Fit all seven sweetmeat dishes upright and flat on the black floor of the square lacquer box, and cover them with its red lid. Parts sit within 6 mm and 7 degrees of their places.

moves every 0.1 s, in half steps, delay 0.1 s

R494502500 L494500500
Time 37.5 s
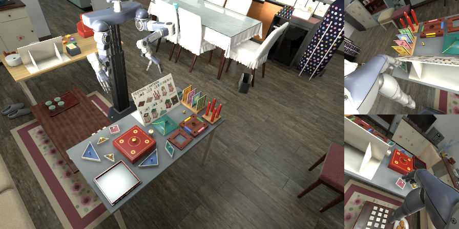C547 R386759565509600498558493419096t515488623i521606624m504606625r487607622l472604602e360772629 L474749612493599493401493510096t515512623i521394624m504394625r487393622l472396602e498686670

Lm500502500
Li498500500m500519499r500511501l500502501
Li496500500m500544485r500542494l502524507
Li495500500m501556462r502564467l506554496
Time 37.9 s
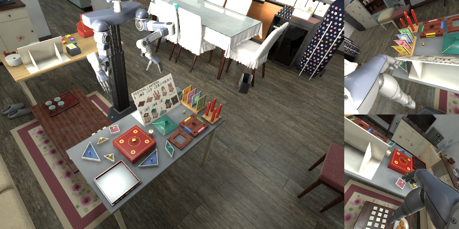C547 R386759566508600498558494419096t515488623i521606624m504606625r487607622l472604602e360772630 L473749612492599493401493510096t515512623i521394624m504398625r488395622l472396602e498686670

Li496500500m502543456r503553447l507562468
Lm502520467r502525452l504540454
Lm501505486r501504475l502514464
Lm501502493
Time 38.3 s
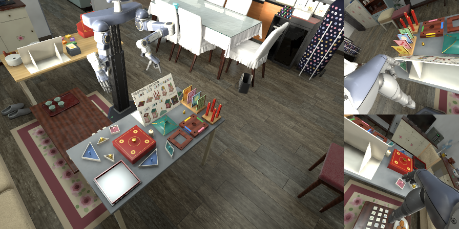C547 R386759565508600498558494419096t515488623i521606624m504606625r487607622l472604602e360772630 L473749612493599493401493510072t515512623i516395624m506456580r490460570l478462570e498686670

Lm500500495r500500498l501500497
L500504496r500500498l501500498
L504506498l501500498
L514508501498498502500
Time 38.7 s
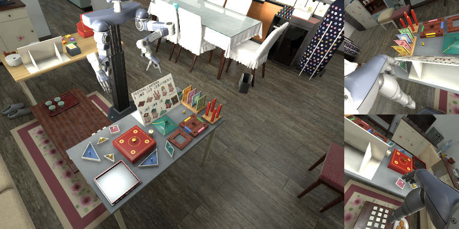C547 R386759565508600498558494419096t515488623i521606624m504606625r487607622l472604602e360772630 L474750612493599493401493510072t515512623i515395624m506457574r490460567l479462563e498686670

L524514503496498504500l500500498
L536518508494498504500
L545522512494498506500
L553524517492496506500l500499499
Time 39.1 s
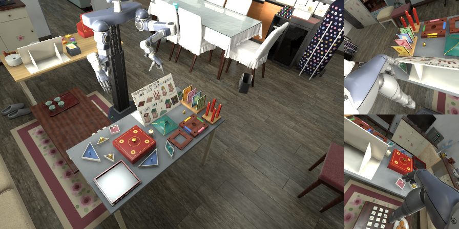C547 R386759565508600498558494419096t515488623i521606624m504606625r487607622l472604602e360772630 L481752614490599490401491509072t515512623i515395624m506456574r490460566l479462561e501688675

L557526521488496505500
L561528527486496507500
L564528533486496507500
R496504498500500500500 L566530541486496507500
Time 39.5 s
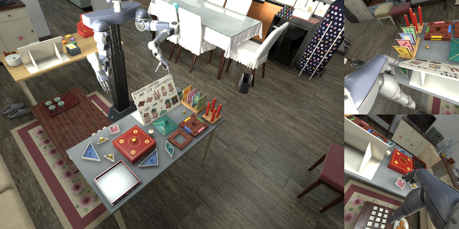C547 R386759565508600498558493419096t515488623i521606624m504606625r487607622l472604602e360772630 L494758619485597480401487508072t515512623i516394624m506456574r490460566l479461560e508693690

L566524545482496505500i499500500e514526655
L562520549480496503500
L556516551480496503500
L549512553478496501500
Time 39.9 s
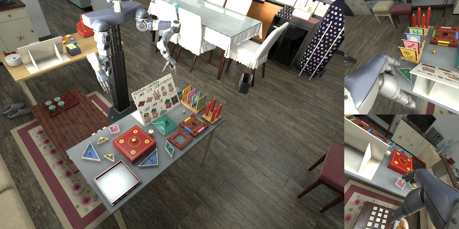C547 R386759566509600498558493419096t515488623i521606624m504606625r487607622l472604602e360772630 L508762629482593466402484507072t515512623i515394624m506456574r490460566l479461560e512698713

L545506554478496499500
L539502554478496497500
L533498552478496495500
L528494549478496495500
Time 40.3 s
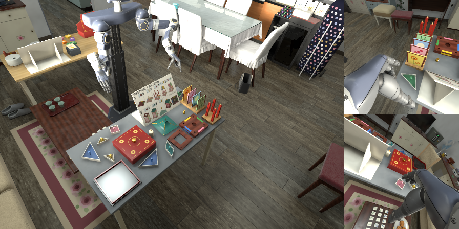C547 R386759566509600498558493419096t515488623i521606624m504606625r487607622l472604602e360772630 L519763641485586451401486507072t515512623i515394624m506456574r490460566l479461560e507705738

L522492547480498493500
L516490543482498491500
L510490537484496491500
L506490530486498493500
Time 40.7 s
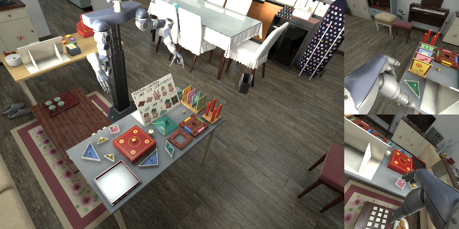C547 R386759566509600498558493419096t515488623i521606624m504606625r487607622l472604602e360772630 L524760651491578438400493506072t515512623i515394624m506456574r490460566l479461560e496712756

L505490524488498493500
L501492520492498494500e445502551
L499496512494500496500
L496498506496500498500
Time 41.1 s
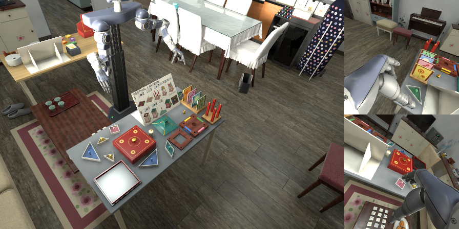C547 R386759565509600498558493419096t515488623i521606624m504606625r487607622l472604602e360771630 L526757656496573432400498505072t515512623i515394624m506456574r490460566l479461560e486717765

hold
hold
L494504494
hold
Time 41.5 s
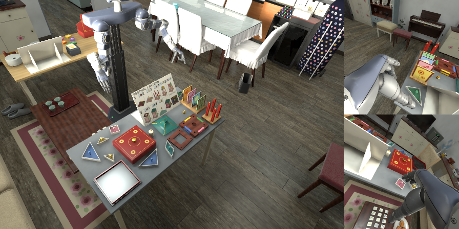C547 R386759565509600498558493419096t515488623i521606624m504606625r487607622l472604602e360771630 L527756658497572430400500504072t515512623i515394624m506456574r490460566l479461560e483719767

L494506494t500495501i500505501
L493514490500500500500t500488502i500512502
L493528486500498500500i500511501
L495554476498492500500t500487500i500514500
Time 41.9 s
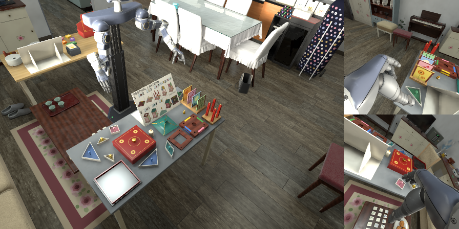C547 R386759566509600498558493419096t515488623i521606624m504606625r487607622l472604602e360771630 L527758657497571430400500504060t515505625i515403625m506456574r490460566l479461560e483720767

L498578466496488500500t500490500i500512500
L496590458496486500500t500491499i500513500e461586472
L497590450496486498500t500489500i500513500e462580462
L499572434496484498500t500489500i500512500e471574446
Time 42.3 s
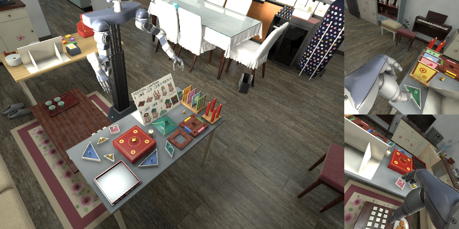C547 R386759565509600498558493419096t515488623i521606624m504606625r487607622l472604602e360772630 L528774650504569428400500495040t515492624i515418625m506456574r490460566l479461560e477739759

L502554422496484500500t500489500i500512500
L502552422496484500500t500491500i500507500
L501562432494484498500t500491500i500505500
L501580446494484498500t500501500i500501500e461542448
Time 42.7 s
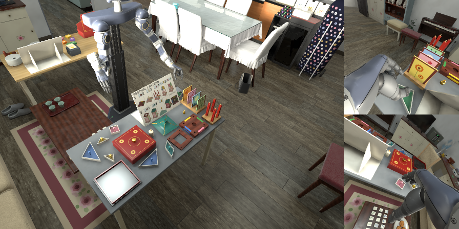C547 R386759565509600498558493419096t515488623i521606624m504606625r487607622l472604602e360772630 L529787634512567427401500483021t515480625i515430625m506457574r490460566l479461560e472757741

L500592458494484498500t500491498i501513497m500500499r500499499l500500499e462532454
L502590466494484498500t500497500i500502500m500500501r500499500l501500500e470524460
L501578472496488498500t501488498i501509498m500500499r500500499l500500499e482514469
L501552482498492498500t502477493i503519493m500500497r500500497l500500498e495504486
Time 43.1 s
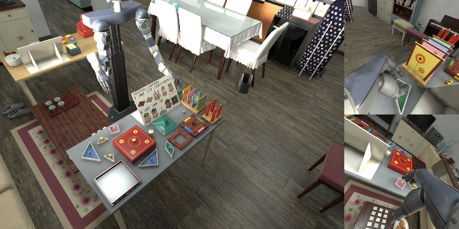C547 R385759565509600498558493419096t515488623i521606624m504606625r487607622l472604602e360772630 L529806626521564426404500473012t515473624i516437624m506457574r490459565l479461559e463766727

L500528492t500497499i500502499m500499500r500500501l501500500
Lt499507502i498491503m500500502l500500501
L500502496t499512504m500500502r500500502
L500500496m500500501
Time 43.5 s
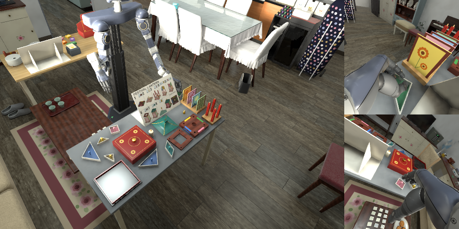C547 R386759565509600498558493419096t515488623i521606624m504606625r487607622l472604602e360772630 L530811625523563426404501470006t515469623i516438625m506456574r490460566l479461559e461767723

hold
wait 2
L498502494
hold
hold
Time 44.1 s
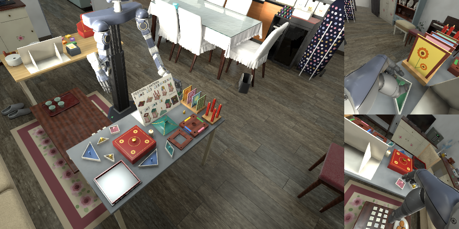C547 R386759565509600498558493419096t515488623i521606624m504606625r487607622l472604602e360772630 L530811624523563426405500470012t515473625i515434626m506456574r490460566l478461560e462767722

L498502496
L498508496
L498514498
L498520498498500502500
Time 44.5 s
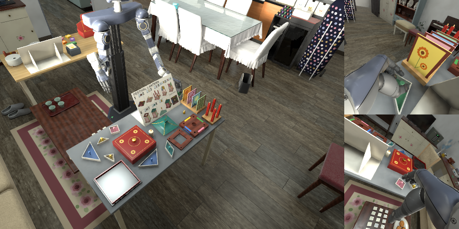C547 R386759565509600498558493419096t515488623i521606624m504606625r487607622l472604602e360772630 L530812624523563426405500470012t515473625i515434626m506456574r490460566l478461560e462767722

L498522498t500494500i501506500
L498518496500500500500i501507500
L498514496t500494500i501507500
Lt500494500i501507500
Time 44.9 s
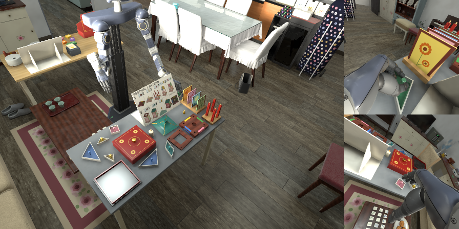C547 R386759565509600498558493419096t515488623i521606624m504606625r487607622l472604602e360772630 L530816624523563426405500470005t515468625i516439626m506456574r490460566l478461560e461767721

Lt499500500i500507500
Lt500497498i500505498
Lt500492497i501508496m500500498r500500498l501500498
Lt501486496i502511495m500500497r500500497
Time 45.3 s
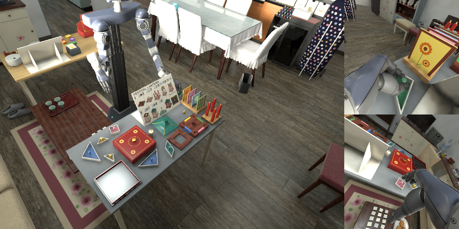C547 R386759566509600498558493419096t515488623i521606624m504606625r487607622l472604602e360772630 L530816624523563426405500470004t515468625i516443626m506456574r490460566l478461560e461767721

Lt501486496m500500497l501499497
Lm500500497r500500497
R496500496502502498500 L498494498t501489496m500500497r500500497l501500498
R498494494504506496500 L500482498m500500497l500500498
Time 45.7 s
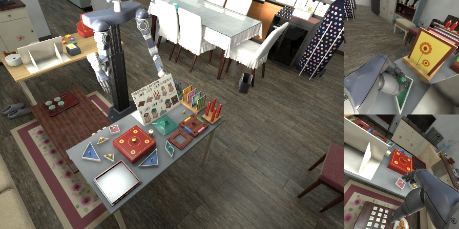C547 R386759565509600498558493419096t515488623i521606624m504606625r487607622l472604602e360772630 L530816624523563426405500470002t515466624i516443626m506456571r490460563l479460557e461767721

R499486490506512490500 L500460502t501489497i502512496m500500497r500500497l500500498
R499478484509518484500 L504438506e508492534
R501472482511522483500 L505418510m500500497r500499497l500499498e518486541
R501470482511524481500 L507406514e524482543
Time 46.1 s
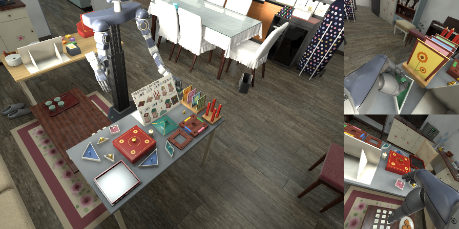C547 R386755563518598502548493412096t515488623i521606624m504606625r487607622l472604602e358771625 L531805626523563426405500470002t515466624i516443626m506456568r490460559l479460554e461767724

R501468480511526481500 L507402514e530478544
R501468480511526479500 L509402516m500500497r500499498l500499498e536474542
R501470478511524479500 L509402516e540470542
R501472478511524479500 L509402518e542468540
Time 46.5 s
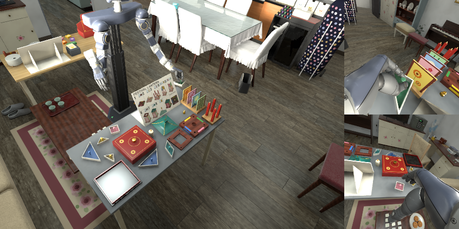C547 R388747560534594505529494404096t515488623i521606624m504606625r487607622l472604602e355769617 L533783630523563426405500470002t515466624i516443626m506456565r490459557l478459552e467764729

R503472478507526478500 L509402520m500499499r499499499e542464540
R503472478505526478500 L511402523e542460540
R503470478505526478500 L513404525e540458540
R503472476505526476500 L513410527e534458542
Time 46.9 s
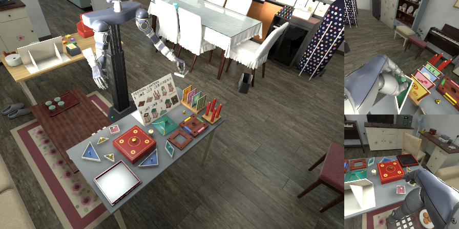C547 R390740555550587502509497400096t515488623i521606624m504606625r487607622l472604602e354767612 L536762636523563426405500470002t515466624i516443626m507455563r490458556l478458551e476757733

R503474476501524476500 L516432533e518466549
R503478476501526478500 L518458539e499474556
R505484474499526478500 L514480533
R507492472497524478500 L509494520
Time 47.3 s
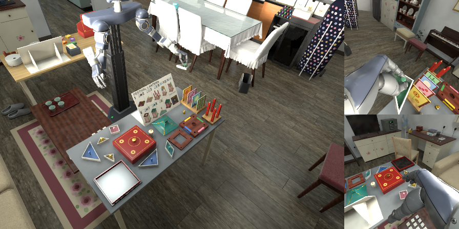C547 R392733550564577492489499401096t515488623i521606624m504606625r487607622l472604602e355767610 L540749644523563426405500470002t515466624i516443626m507455563r490458556l478458551e483750738

R507502470499522478500 L504502508
R507508470499522482500
R505510478499516488500
R503508488498508492500
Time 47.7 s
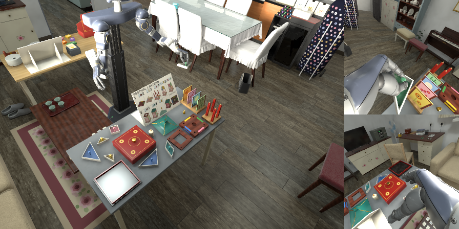C547 R395732544572567480473500404096t515488623i521606624m504606625r487607622l472604602e358769614 L542748647523563426405500470002t515466624i516443626m507455563r490458556l478458551e482750741

R498504494
R496504496
hold
hold
hold
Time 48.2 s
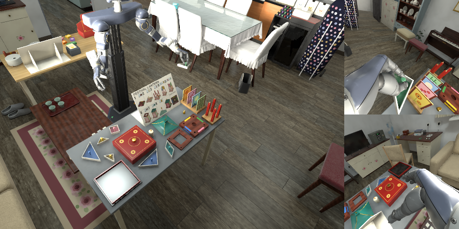C547 R395733543573564477470500405096t515488623i521606624m504606625r487607622l472604602e359769616 L542749647523563426405500470002t515466624i516443626m507455563r490458556l478458551e482750741

hold
R496506498 L494502496
R494508496 L492502496
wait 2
R496504498
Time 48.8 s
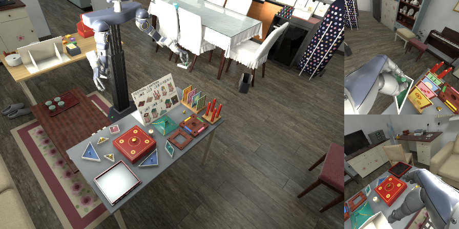C547 R395733542573564477470500405096t515488623i521606624m504606625r487607622l472604602e359769617 L541749647523563426405500470002t515466624i516443626m507455563r490458556l478458551e481750741

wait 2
Le466526502
Le447548481
R496504498 Lt503489497r500499500e443548475
Le447542473
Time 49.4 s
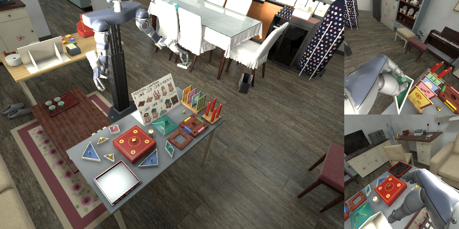C547 R395733542573564477470500405096t515488623i521606624m504606625r487607622l472604602e359769617 L541749647523563426405499470002t515466624i516443626m507455563r490458556l478458551e477755736

Le451538472
Le455532470
Le457526470
L494502496e461522470
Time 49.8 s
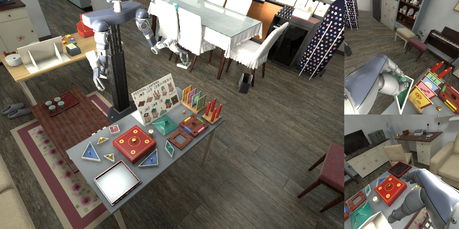C547 R395733542573564477470500405096t515488623i521606624m504606625r487607622l472604602e359769617 L541749646523563426405500470002t516466624i516443626m507455563r490457556l478458551e468764727

Le465518472
Le469514474
L496502496e475510479
Le486506491
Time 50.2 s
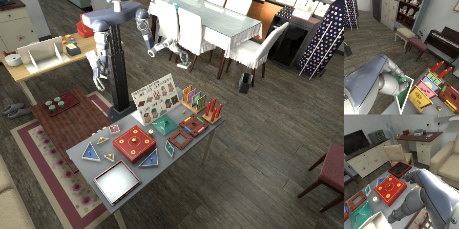C547 R395733542573564477470500405096t515488623i521606624m504606625r487607622l472604602e359769617 L541749646523563426405500470002t516466624i516443626m507455563r490457556l478458551e461768718

hold
hold
Lt501489497
B500502499
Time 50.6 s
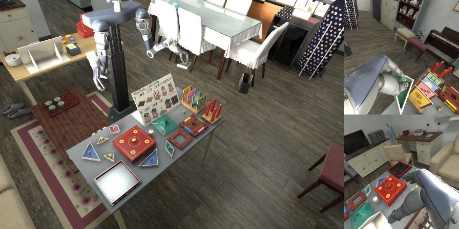C547 R395733542573564477470500405096t515488623i521606624m504606625r487607622l472604602e359769617 L541749646523563426405500470002t516466624i516443626m507455563r490457556l478458551e459768716

B501507497
B503514494
B504521491
B505528488
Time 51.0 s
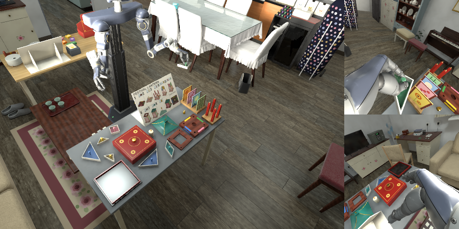C547 R395733544573564477469501405096t515488623i521606624m504606625r487607622l472604602e361769619 L543748646523563425404500471002t516466624i516443626m507455563r490457556l478458551e462768717

B506534485
B508539482
B509544480
B510549478
